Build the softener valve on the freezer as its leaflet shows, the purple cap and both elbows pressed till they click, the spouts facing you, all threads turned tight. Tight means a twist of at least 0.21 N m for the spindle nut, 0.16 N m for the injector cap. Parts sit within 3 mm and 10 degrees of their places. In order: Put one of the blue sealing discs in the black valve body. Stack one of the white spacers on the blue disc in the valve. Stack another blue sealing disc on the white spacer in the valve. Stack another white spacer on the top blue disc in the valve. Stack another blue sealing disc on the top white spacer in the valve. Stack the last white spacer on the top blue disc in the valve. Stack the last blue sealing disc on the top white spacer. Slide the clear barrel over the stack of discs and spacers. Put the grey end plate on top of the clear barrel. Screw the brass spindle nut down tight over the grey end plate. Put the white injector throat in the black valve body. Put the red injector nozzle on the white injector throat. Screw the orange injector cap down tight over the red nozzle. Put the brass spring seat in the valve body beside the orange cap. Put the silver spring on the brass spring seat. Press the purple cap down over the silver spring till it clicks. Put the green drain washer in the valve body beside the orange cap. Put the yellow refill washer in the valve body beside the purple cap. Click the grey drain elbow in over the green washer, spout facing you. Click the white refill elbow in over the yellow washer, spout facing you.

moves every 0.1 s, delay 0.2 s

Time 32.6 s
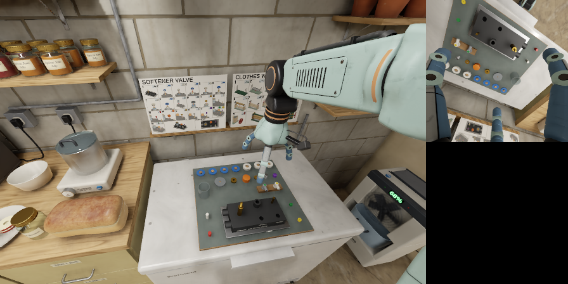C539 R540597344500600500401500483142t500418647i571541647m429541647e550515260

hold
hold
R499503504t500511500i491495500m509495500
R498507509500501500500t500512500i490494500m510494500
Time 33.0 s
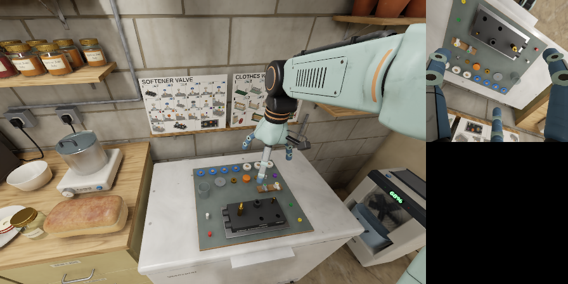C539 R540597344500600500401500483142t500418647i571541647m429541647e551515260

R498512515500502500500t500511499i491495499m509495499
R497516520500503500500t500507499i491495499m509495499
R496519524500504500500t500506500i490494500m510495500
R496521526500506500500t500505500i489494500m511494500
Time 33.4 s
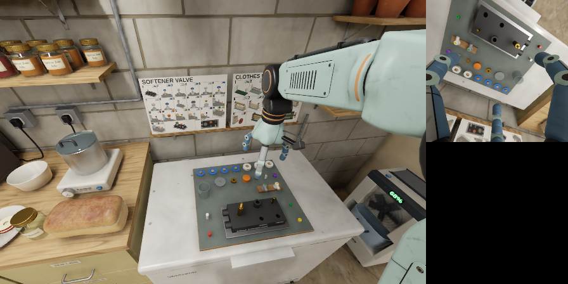C539 R539602350500600499401500486119t500432646i558534647m442534647e550517266

R496522527501507500500t500506500i489494500m511494500
R496522527501507500500t500507500i490494500m510494500
R496523526501506500500t500508500i490494500m510494500
R496523526500506500500t500508500i490494500m510494500
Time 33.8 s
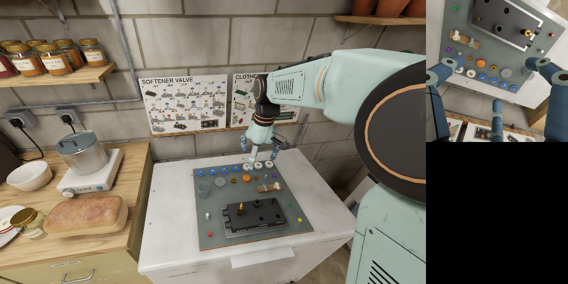C539 R537611361500600499400500495094t500440646i545526647m455526647e548522279

R495523526500506500500t500509500i490494500m510494500
R495523526501507500500t500509500i495497500m509495500
R496523526501507501500t500511500i496498500m504497500
R496523525501506501500t500512500i496498500m503498500
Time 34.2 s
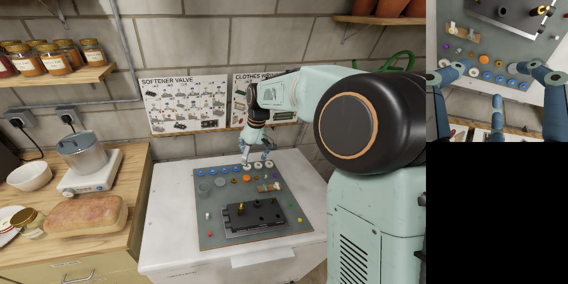C539 R535621372501600499400501504069t500451647i535520647m466520647e546529291

R496524525501506500500t500501500i498499500m502499500
R496524525501507500500t500503499i492495498m508496498
R496524524500507500500t500501500i499499500m501499500
R497525524500506500500t500506499i496497499m504498499
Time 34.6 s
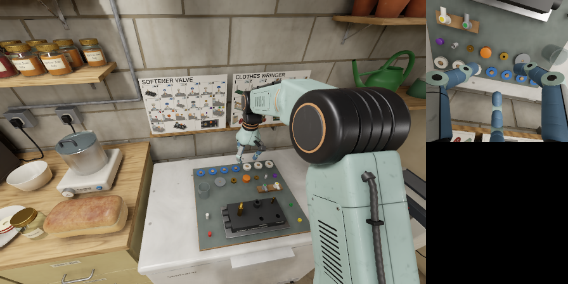C539 R533631383500600499401500514058t500458646i531518646m470517646e544538302

R497525524501506500500t500503501i502501501m497502501
R497526523501507500500t500502500i498499500m501499500
R496527522501506500500t500501501i502502501m497502501
R496528521501506500500m498501500
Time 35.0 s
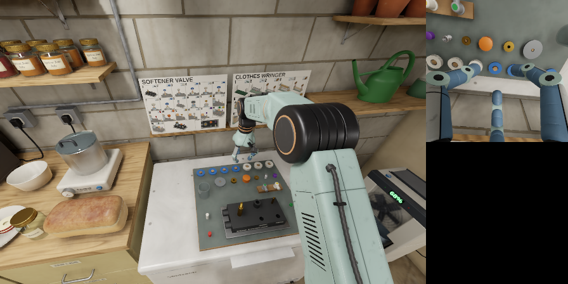C539 R531642393500600499403500524053t500463647i529516646m471517646e543549313

R497528519501506500500t500501500
R498528516500506500500
R498525511
R499521507501502500500
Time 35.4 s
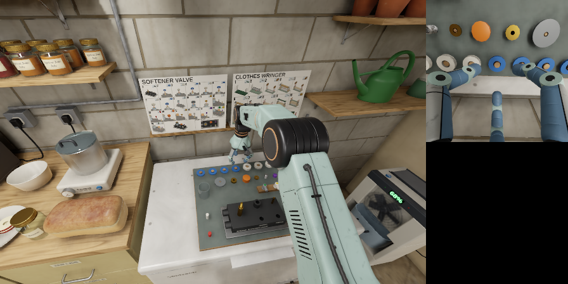C539 R529655401500600499405500533055t500464647i530518647m470518646e541562321

R499515504
R500510501
R500505500
hold
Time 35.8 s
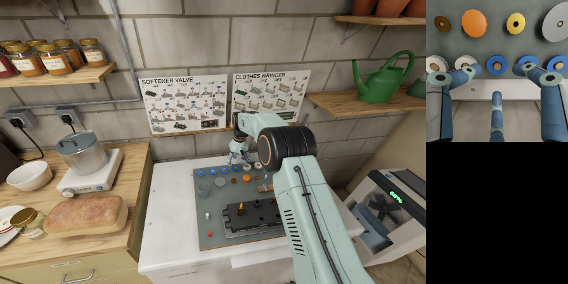C539 R529662403500600500406500534055t500464647i530518647m470518646e541567323

R500500500
hold
R500501500
R500506499
R500512498
R500518499
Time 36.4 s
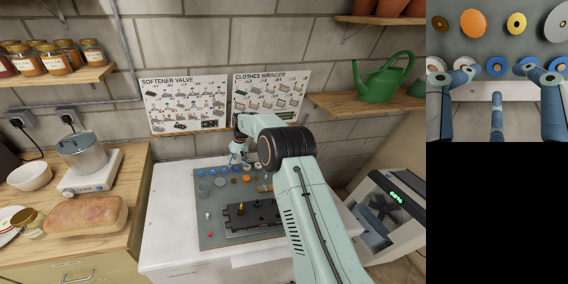C539 R529663403500600500406500534055t500464647i530518647m470518646e541567323

R500522500499500501500
R500519500
R500511500
hold
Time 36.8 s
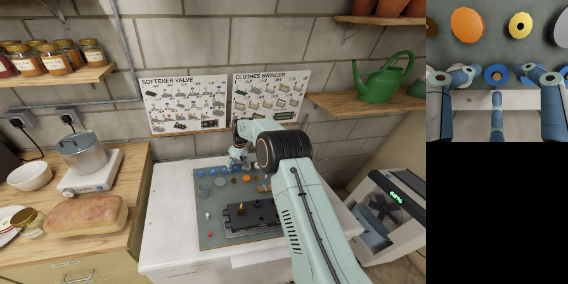C539 R529671403499600499406500534055t500464647i530518647m470518646e541571325

R500501500
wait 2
Rt500505500i495497500m504498500
hold
Rt500505500i495497500m504498500
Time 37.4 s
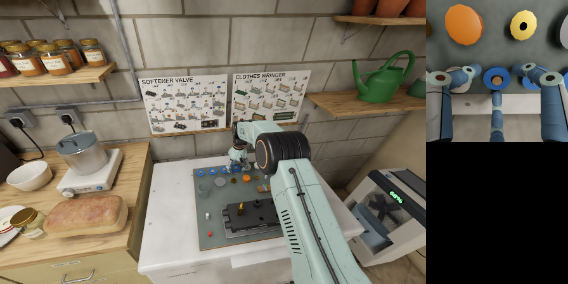C539 R529673403499600499406500534055t500465647i530518647m470518646e541572326

Rt500505500i495497500m504498500
Rt500505500i495497500m504498500
Rt500505500i495497500m504498500
Rt500501500i498498499m501499500
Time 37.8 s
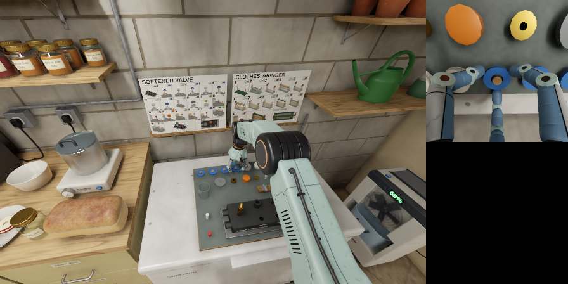C539 R529672403499600499406500534041t500472647i524514647m475515646e541572326

Rt500504498i494496497m505497498
hold
R500497500m505497498
R500492499
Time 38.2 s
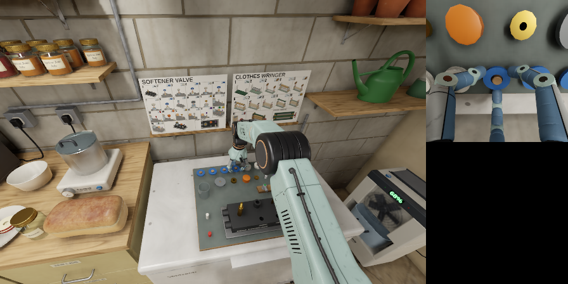C539 R529672403499600499406500534039t500473647i522513647m475514646e541572326

R500486497
R499481492
R498477480
R498475467
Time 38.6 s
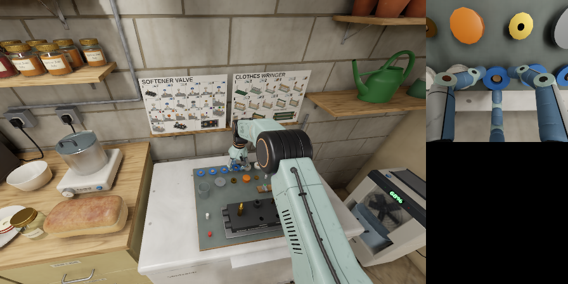C539 R529668402499600499406500534038t500473646i522513647m476514646e541567323

R498474458
R497475455
R497477454
R497477452
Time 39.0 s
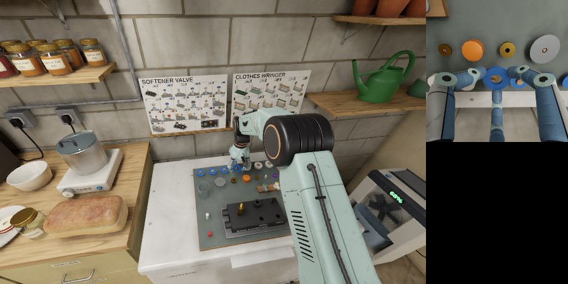C539 R528657387499600500406499534038t500473646i522513647m476514646e541548312

R497478452
R497479452
R496480451
R496481451
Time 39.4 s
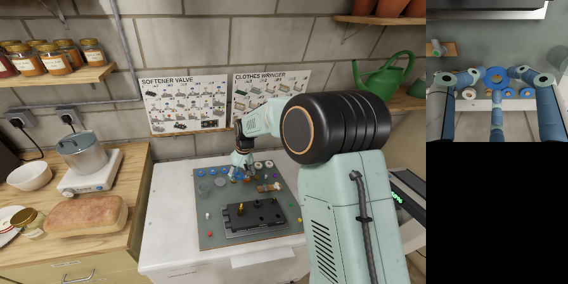C539 R528648367499600500406499534038t500473646i522513647m476514646e542532295

R497483451
R497485453
R497490459
R497496468
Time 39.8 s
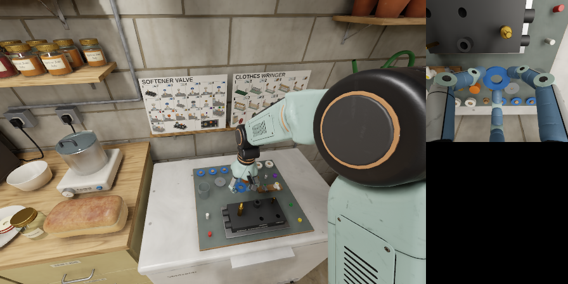C539 R527640345499600500406499534038t500473646i522513647m476514646e545521277

R498503483
R499506495
R500505500
hold
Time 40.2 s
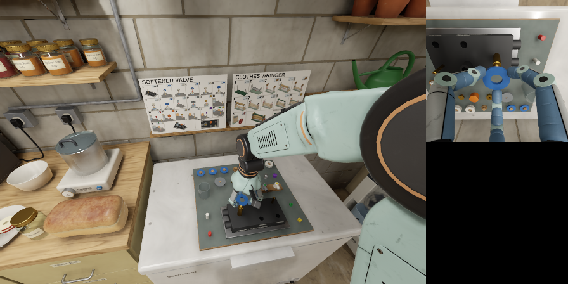C539 R526639334499600500406500534038t500473646i522513647m476514646e546519272

hold
hold
R500507499
R500513499
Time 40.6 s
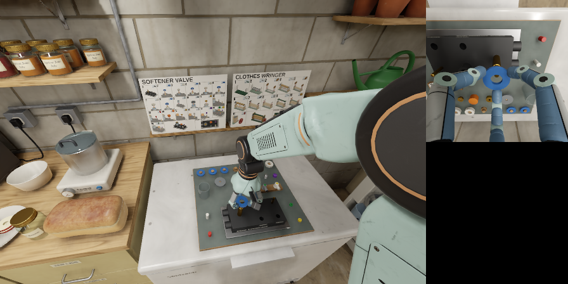C539 R526640334499600499406500534038t500473646i522513647m476514646e545519272

R500517499
R500517500
R500516500
R500512500
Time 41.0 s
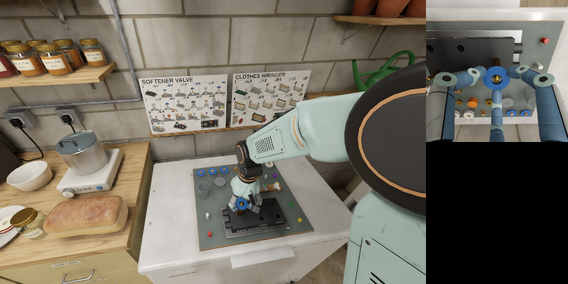C539 R526645333499600499406500534038t500473646i522513647m476514646e544521276

R500515500
R500519500
R500520500
R500518500
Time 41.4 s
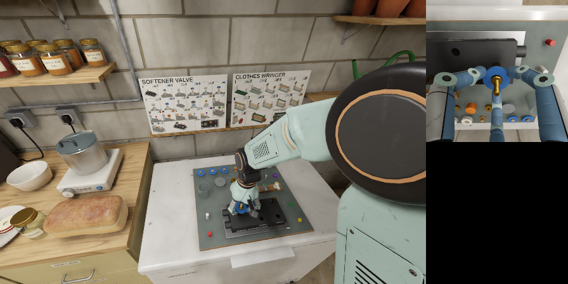C539 R526652333499600499406500534038t500473646i522513647m476514646e543523281

R500514500
R500510500501500499500i496496498m505497498
R500505500
R500501500500500500500
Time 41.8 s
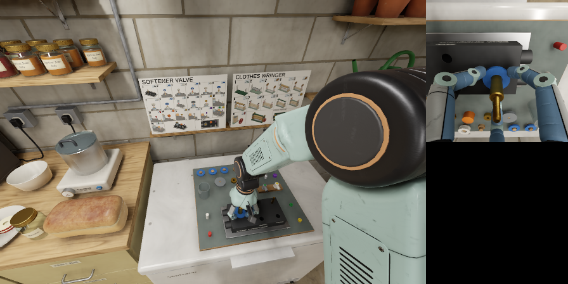C539 R526659333500600499406500534038t500473646i522513647m476514646e541526285

hold
hold
R500499500t500504499i496498499m503498499
Rt500501500i499499500m501499500
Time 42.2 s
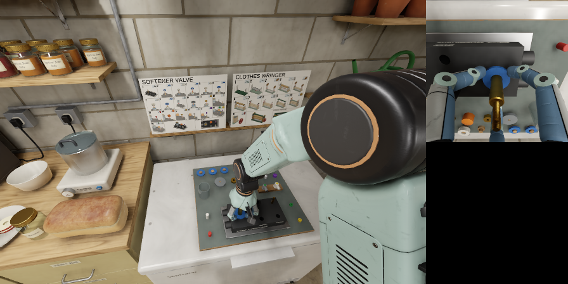C539 R526660333500600499406500534038t500472646i523513646m476514646e541526286

R500498500t500499500i501500500m499501500
R500496500t500497500i503501500m497502500
R500485501t500495500i504502500m496502500
R501473503t500493500i507504500m495503500
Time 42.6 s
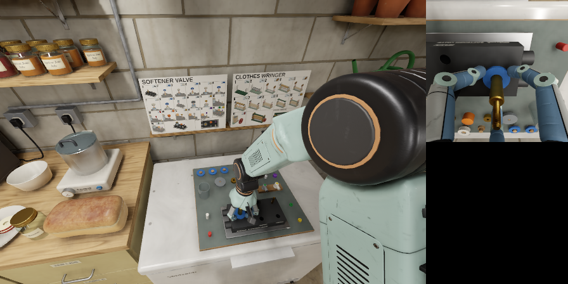C539 R526659333500600500406500534041t500471647i524513647m475515646e542525285

R504467513t500495500
R507468525
R510476538
R513486547i500501500
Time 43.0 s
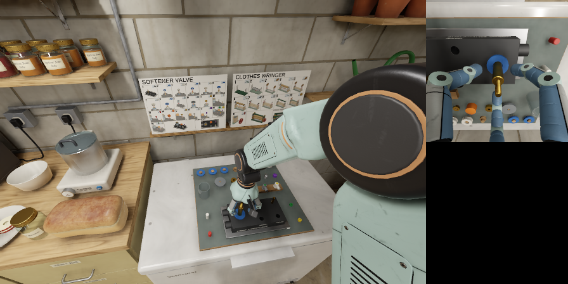C539 R527647338500600500406500534054t500465647i530517647m470517646e544522280

R515495552
R515501552
R515505553
R514508551
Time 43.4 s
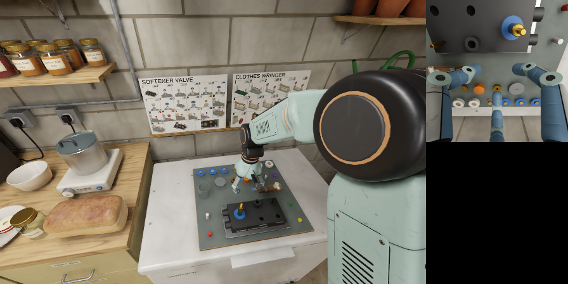C539 R532642358500600499406500534055t500464647i531518647m470518646e545529292

R514511551
R514513551
R514516551
R514519549
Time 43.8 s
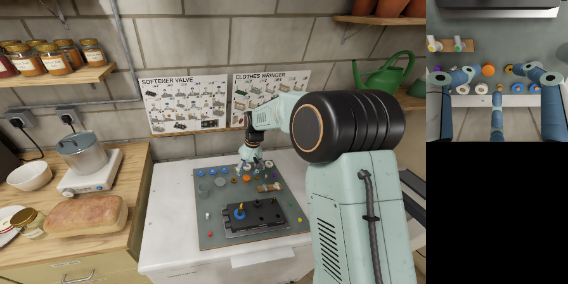C539 R538646380500600499406500534055t500464647i531518647m469518646e546543308

R513523545
R510526538
R506524525
R503519512
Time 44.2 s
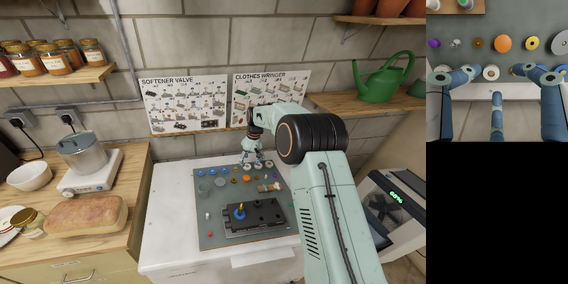C539 R543655400500600498406500534055t500464647i531518647m469518646e548562322

R501510503
R500504500
hold
hold
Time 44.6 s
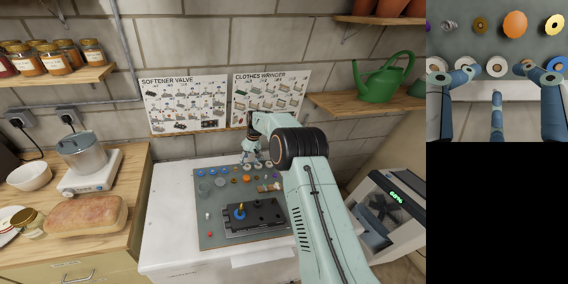C539 R544661406500600499406500534055t500464647i531518647m469518646e549568325

R500506500
R500512500
R500519500
R499520500
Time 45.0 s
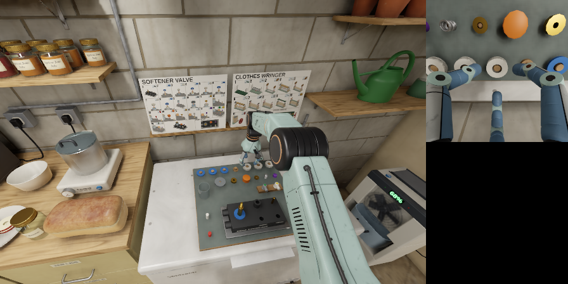C539 R544663406500600499406500534055t500464647i531518647m469518646e549569325

R499517500
R500510500
R501504500
hold
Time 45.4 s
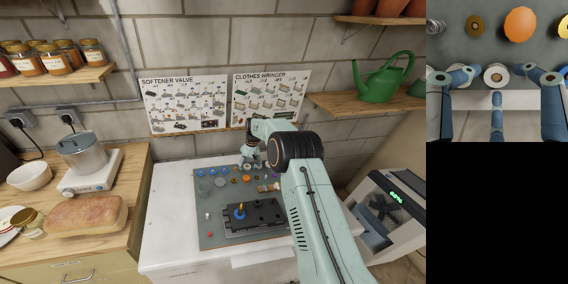C539 R544671405500600499406500534055t500464647i531518647m469518646e548572327

R500500500
hold
Rt500505500i495497500m504498500
hold
Rt500505500i495497500m504498500
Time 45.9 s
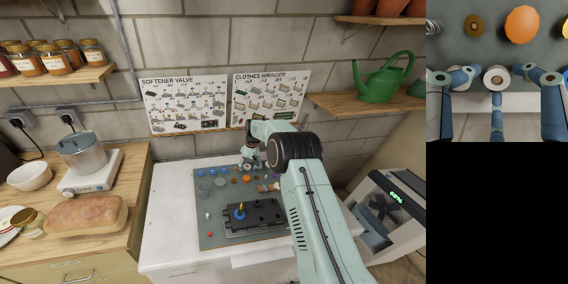C539 R544671405500600499406500534053t500465647i530517647m470517646e548572327

Rt500505500i495497500m504498500
Rt500505500i495497500m504498500
Rt500505500i495497500m504498500
Rt500502500i498499500m504497500
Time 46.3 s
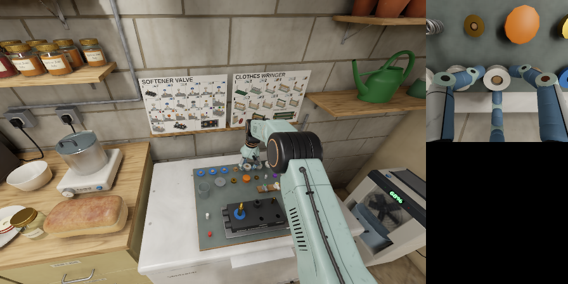C539 R544671405500600499406500534040t500472647i524514647m475515646e548572327

Rt500503499i496497498m503498499
Rt500504498i493496497m505497498
R500497500
R500493500i495497498
R499485497
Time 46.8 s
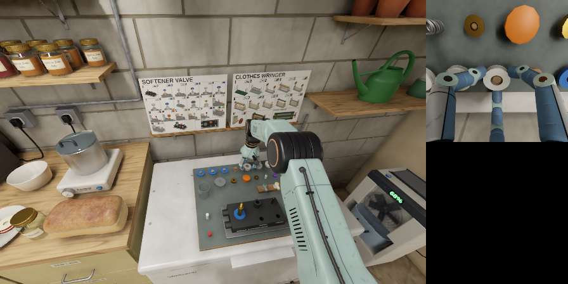C539 R544671405500600499406500534037t500473647i522513647m476514647e548572326

R498479491
R494476478
R490476465
R488474456
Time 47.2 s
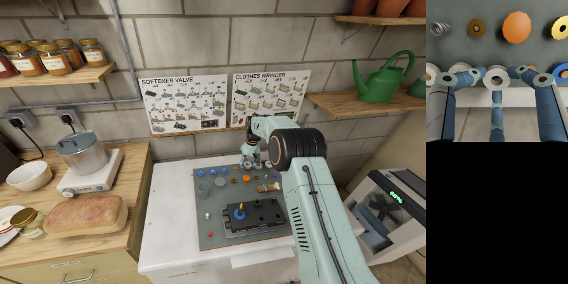C539 R544664403500600500406500534037t500473646i522513647m476514646e548563322

R487475453
R486476451
R486478451
R486479450
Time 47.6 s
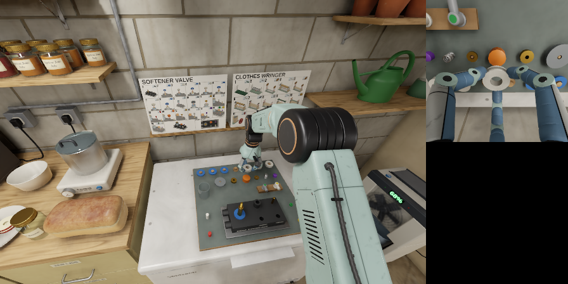C539 R539654384500600500406500534036t500473646i521513646m477514646e546543308

R486479450
R486480450
R486481450
R486483449
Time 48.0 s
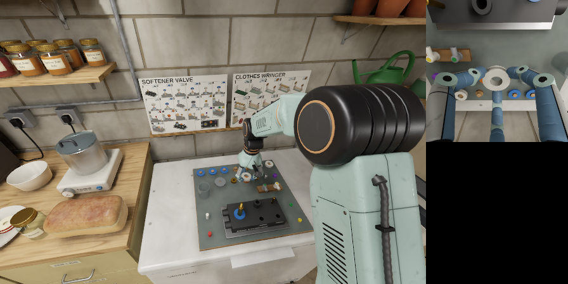C539 R533644362500600501406500534036t500473646i521513646m477514646e545528290

R486485450i496496498m503497498
R487489457
R490495466
R494502481
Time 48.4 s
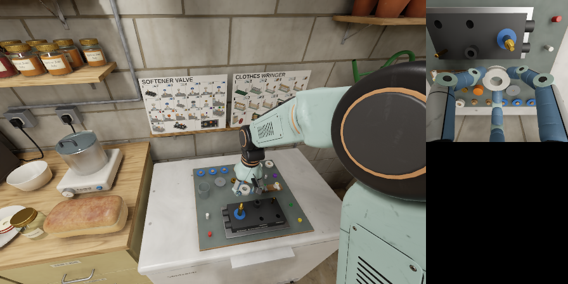C539 R528637341500600501406500534036t500473646i521512646m477514646e546519273

R498507493
hold
R500502500
hold
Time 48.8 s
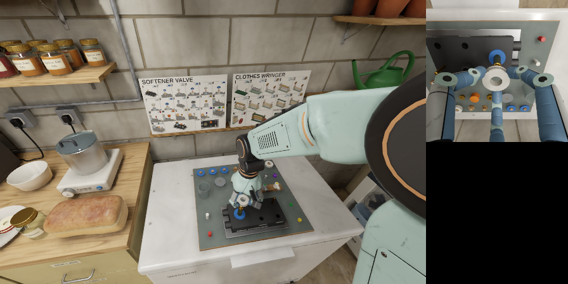C539 R526638333500600500406500534036t500473646i521512646m477513646e546518271

hold
R499507500
R498513500t500505499i497496499
R499518500
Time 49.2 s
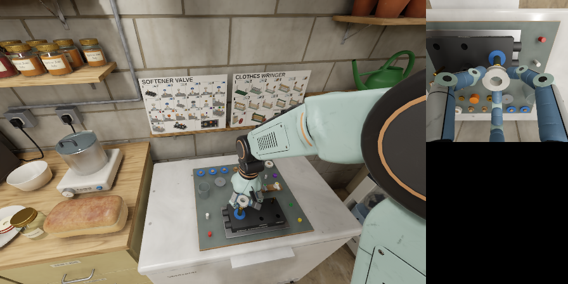C539 R526639333500600500406500534036t500473646i521512646m477513646e545519272

R499518500
R500516500
R500513501
R500515500
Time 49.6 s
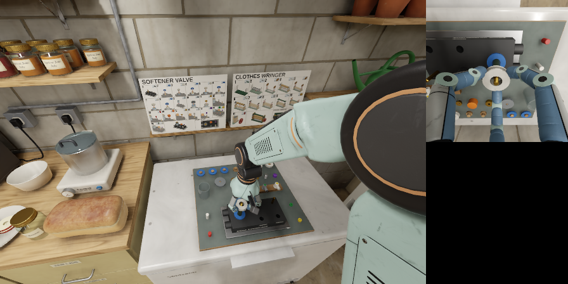C539 R526646333500600499406500534036t500473647i522512647m477513646e544521276

R500519500
R500520500
R500519500
R500515500
